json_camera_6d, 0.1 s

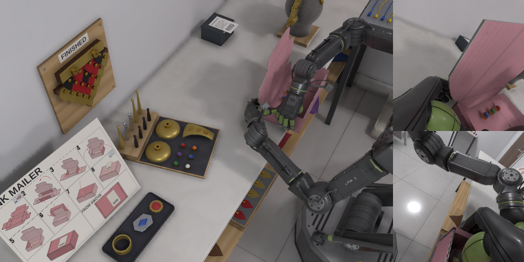R 362 -16 1609, 10 69 72, -59 63 -51, 8, tips 16 28 124, 21 50 125, 4 51 126, -12 56 121, -27 55 109. L 270 -93 1642, 69 -22 69, 69 49 -53, 80, tips 44 6 118, 21 -89 125, 4 -89 125, -13 -90 122, -27 -90 109. Base. Camera 1262, 0 -63 -77
{"right": {"position": [0.362, -0.016, 1.609], "rotation": [0.804, 0.370, -0.466, -0.586, 0.627, -0.513], "gripper": 0.008, "thumb": [0.016, 0.028, 0.124], "index": [0.021, 0.050, 0.125], "middle": [0.004, 0.051, 0.126], "ring": [-0.012, 0.056, 0.121], "little": [-0.027, 0.055, 0.109]}, "left": {"position": [0.270, -0.093, 1.642], "rotation": [0.220, -0.841, -0.495, 0.687, 0.493, -0.534], "gripper": 0.080, "thumb": [0.044, 0.006, 0.118], "index": [0.021, -0.089, 0.125], "middle": [0.004, -0.089, 0.125], "ring": [-0.013, -0.090, 0.122], "little": [-0.027, -0.090, 0.109]}, "base": [0.000, 0.000, 0.000]}

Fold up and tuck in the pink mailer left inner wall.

{"right": {"position": [0.362, -0.017, 1.613], "rotation": [0.797, 0.373, -0.474, -0.594, 0.625, -0.507], "gripper": 0.005, "thumb": [0.016, 0.029, 0.124], "index": [0.021, 0.050, 0.124], "middle": [0.004, 0.048, 0.125], "ring": [-0.012, 0.056, 0.121], "little": [-0.026, 0.053, 0.108]}, "left": {"position": [0.275, -0.077, 1.657], "rotation": [0.264, -0.820, -0.508, 0.681, 0.532, -0.504], "gripper": 0.079, "thumb": [-0.001, 0.004, 0.119], "index": [0.021, -0.089, 0.125], "middle": [0.004, -0.089, 0.125], "ring": [-0.013, -0.090, 0.122], "little": [-0.027, -0.092, 0.109]}, "base": [0.000, 0.000, 0.000]}
